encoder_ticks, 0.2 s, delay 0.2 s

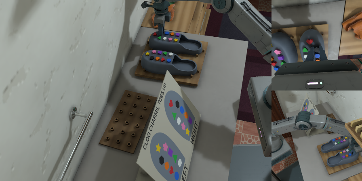R joints 50 60 12 56 -11 65 -23, 540 -479 103, 0 0 -100, -28 -96 0, 18. Torso joints 592. Base. Camera 564 863 1272, 7 -63 -77, -100 -1 -8
2620,2732,2182,2683,1923,2788,1785,18,592,0,0,2048

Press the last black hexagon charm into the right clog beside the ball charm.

2618,2758,2179,2675,1922,2772,1785,9,591,0,0,2048
